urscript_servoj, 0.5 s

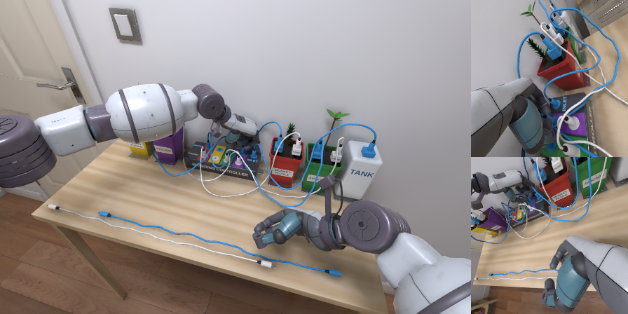R joints 131 79 -100 112 123 -55 57, 636 -272 102, -35 83 -43, 77 0 -64, 13, tips 24 35 133, 26 82 135, 9 54 93. L joints 126 6 -91 52 92 -49 -15, 989 -162 69, 16 5 -99, -53 85 -4, 0, tips 23 -43 133, 28 -71 137, 9 -56 78. Torso joints 283. Base. Camera 357 -289 578, 74 18 -65, 25 -97 2
servoj([2.2915, 1.3802, -1.7482, 1.9497, 2.1505, -0.9596, 0.9955]) # right
rq_move(227) # right
set_thumb([0.024, 0.035, 0.133]) # right
set_index([0.026, 0.082, 0.135]) # right
set_middle([0.009, 0.054, 0.093]) # right
servoj([2.2049, 0.1089, -1.5966, 0.9098, 1.5976, -0.8513, -0.2668]) # left
rq_move(255) # left
set_thumb([0.023, -0.043, 0.133]) # left
set_index([0.028, -0.071, 0.137]) # left
set_middle([0.009, -0.056, 0.078]) # left
set_torso([0.283])
set_base([0.000, 0.000, 0.0000])

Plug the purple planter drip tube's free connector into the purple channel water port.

servoj([2.2898, 1.3755, -1.7489, 1.9427, 2.1531, -0.9602, 0.9926]) # right
rq_move(226) # right
set_thumb([0.024, 0.034, 0.133]) # right
servoj([2.1805, 0.1017, -1.5956, 0.8891, 1.5922, -0.8387, -0.2845]) # left
set_thumb([0.028, -0.067, 0.120]) # left
set_index([0.032, -0.047, 0.121]) # left
set_middle([0.009, -0.056, 0.079]) # left
set_base([0.000, 0.000, -0.0001])
